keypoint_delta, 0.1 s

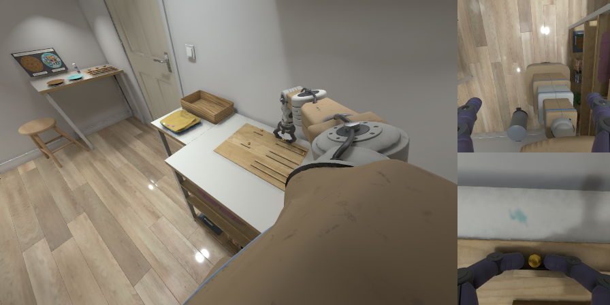R 318 577 673, 17 96 22, 79 0 -62, 21, tips 0 -19 130, 0 19 130. L -373 173 41, 0 100 0, 64 0 77, 126, tips 0 75 146, 0 -74 147. Base. Head -50 45. Camera 583, 0 71 70, 100 0 0

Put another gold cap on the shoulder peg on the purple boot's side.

R500501500516501486482501512t500512493i500480488 L500500500 B500500500 E501500
